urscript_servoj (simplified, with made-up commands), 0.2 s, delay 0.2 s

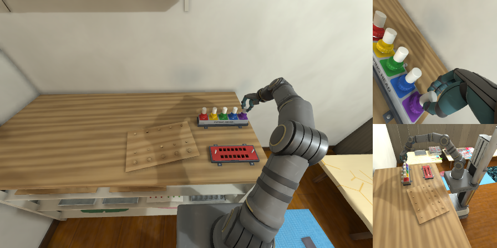R joints 39 37 18 66 19 51 -51, 596 -183 106, 1 2 -100, 96 27 2, 17, tips 13 23 105, 21 53 106, 6 52 105. Torso joints 450. Base. Camera 21 156 584, 70 -2 -72, -3 -100 0
servoj([0.6768, 0.6430, 0.3182, 1.1576, 0.3255, 0.8892, -0.8818])
rq_move(201)
set_thumb([0.013, 0.023, 0.105])
set_index([0.021, 0.053, 0.106])
set_middle([0.006, 0.052, 0.105])
set_torso([0.450])
set_base([0.000, 0.000, 0.0000])

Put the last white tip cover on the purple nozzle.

servoj([0.6574, 0.6253, 0.3025, 1.1147, 0.3001, 0.9408, -0.8469])
rq_move(162)
set_thumb([0.013, 0.017, 0.105])
set_index([0.020, 0.061, 0.106])
set_middle([0.006, 0.060, 0.105])
set_base([0.000, 0.000, -0.0001])
